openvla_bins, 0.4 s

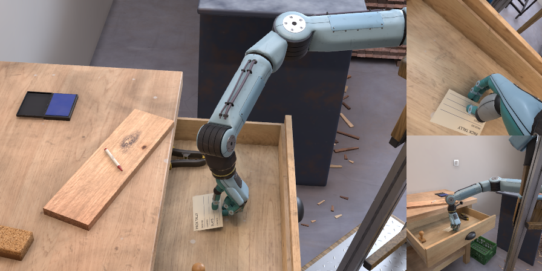R 46 186 1727, -43 68 59, 90 37 22, 11, tips 15 34 125, 24 60 125, 7 60 125, -10 41 60, -22 40 55. Camera 1249, 3 -78 -63

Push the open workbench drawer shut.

157 108 111 128 139 114 111 128 119 128 128 137 127 128 138 128 128 128 130 129 127 131
